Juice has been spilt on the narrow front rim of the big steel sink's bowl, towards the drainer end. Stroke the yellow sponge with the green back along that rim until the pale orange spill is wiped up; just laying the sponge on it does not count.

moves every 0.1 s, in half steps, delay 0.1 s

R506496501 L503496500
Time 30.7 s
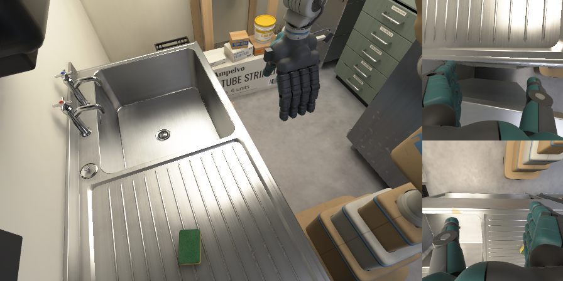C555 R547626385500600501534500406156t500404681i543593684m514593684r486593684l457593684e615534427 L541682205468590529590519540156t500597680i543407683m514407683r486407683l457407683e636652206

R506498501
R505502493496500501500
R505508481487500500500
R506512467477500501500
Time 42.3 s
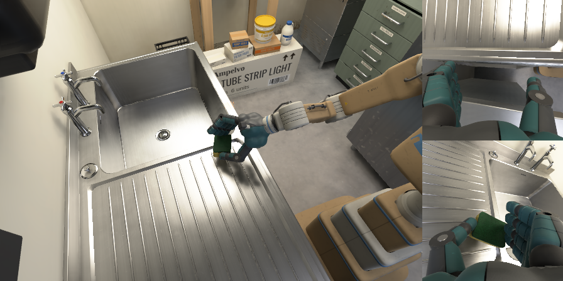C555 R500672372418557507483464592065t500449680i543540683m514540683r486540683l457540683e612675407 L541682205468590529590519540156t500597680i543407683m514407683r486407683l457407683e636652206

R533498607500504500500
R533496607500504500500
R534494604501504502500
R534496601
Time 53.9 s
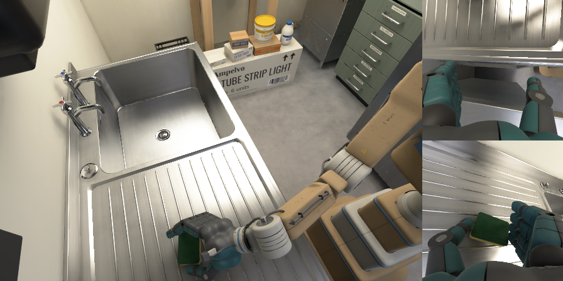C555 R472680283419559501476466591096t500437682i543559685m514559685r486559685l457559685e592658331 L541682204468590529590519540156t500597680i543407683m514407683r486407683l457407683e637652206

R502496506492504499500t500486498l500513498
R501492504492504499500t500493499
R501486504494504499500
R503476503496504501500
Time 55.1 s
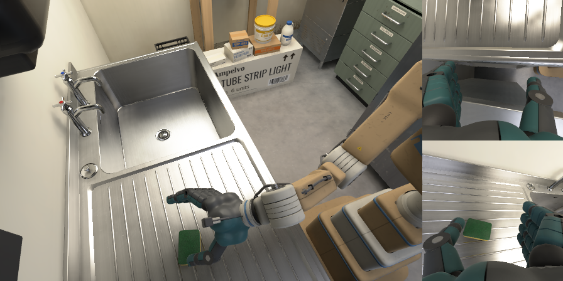C555 R476656293419559499482475595131t500420680i543577683m514577683r486577683l457577683e590658335 L541682204468590529590519540156t500597680i543407683m514407683r486407683l457407683e637652206

R510480525
R504492512
hold
hold
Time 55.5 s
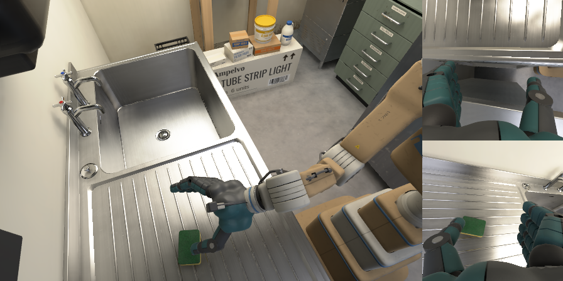C555 R478653298419559500482475595131t500420680i543577683m514577683r486577683l457577683e590660337 L541682204468590529590519540156t500597680i543407683m514407683r486407683l457407683e637652206

hold
hold
hold
hold
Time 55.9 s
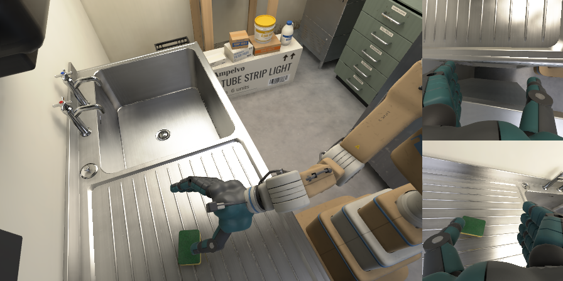C555 R478653298419559500482475595131t500420680i543577683m514577683r486577683l457577683e590660337 L541682204468590529590519540156t500597680i543407683m514407683r486407683l457407683e637652206

hold
hold
hold
hold
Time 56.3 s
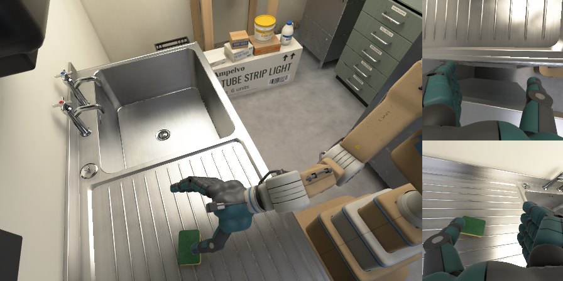C555 R478653298419559500482475595131t500420680i543577683m514577683r486577683l457577683e590660337 L541682204468590529590519540156t500597680i543407683m514407683r486407683l457407683e637652206

hold
hold
hold
hold
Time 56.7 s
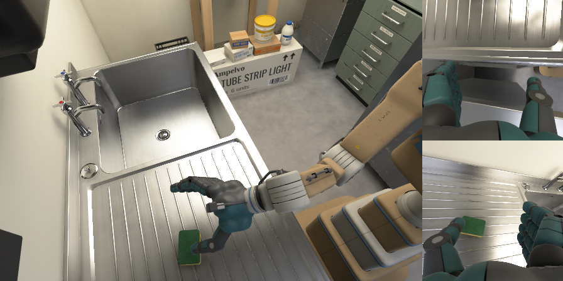C555 R478653298419559500482475595131t500420680i543577683m514577683r486577683l457577683e590660337 L541682204468590529590519540156t500597680i543407683m514407683r486407683l457407683e637652206

hold
hold
hold
hold
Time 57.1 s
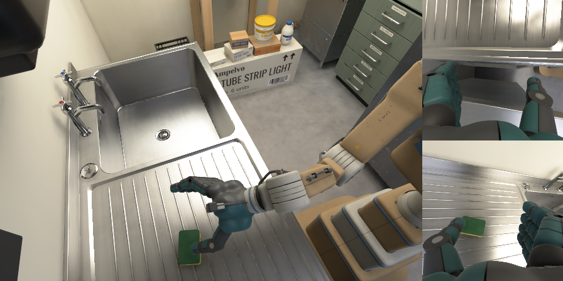C555 R478653298419559500482475595131t500420680i543577683m514577683r486577683l457577683e590660337 L541682204468590529590519540156t500597680i543407683m514407683r486407683l457407683e637652206

done
